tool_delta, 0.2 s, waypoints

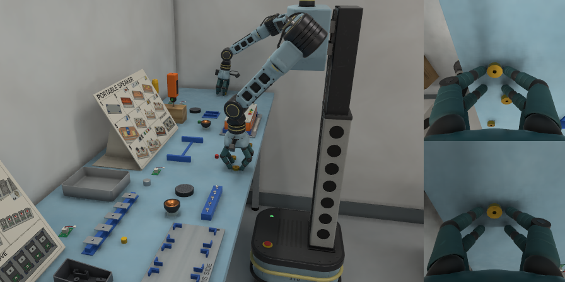R 55 579 2139, -13 99 4, -27 0 -96, 35, tips 19 -26 131, 19 26 131, -19 26 131, -19 -25 131. L 85 581 1183, 4 99 13, -97 0 26, 26, tips 19 22 129, 19 -21 129, -19 -20 130, -19 21 129. Base. Camera 597, 0 39 92, 100 1 0

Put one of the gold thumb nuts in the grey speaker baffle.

R500501502500500500501t499501500i500500500m500500500r500500500 L500500501500500500493t500498500i500504499m500504499r500495499 B500500500
